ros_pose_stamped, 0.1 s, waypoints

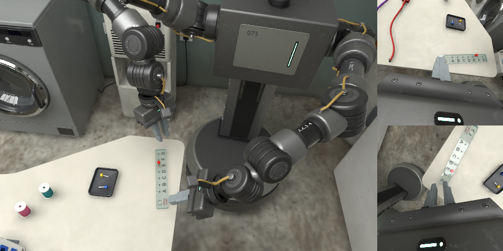R 467 -275 99, 14 21 -97, 82 -57 0, 16. L 651 -196 77, 3 -74 -67, -100 -4 0, 0. Camera 982 -114 812, -62 -10 -78, -20 98 3
right_pose: {position: {x: 0.4675, y: -0.2747, z: 0.0991}, orientation: {x: -0.879, y: -0.460, z: -0.114, w: 0.061}}
right_gripper: {position: 0.0157}
left_pose: {position: {x: 0.6505, y: -0.1957, z: 0.0775}, orientation: {x: 0.659, y: -0.633, z: 0.293, w: 0.283}}
left_gripper: {position: 0.0000}

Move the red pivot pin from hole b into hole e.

finished: true
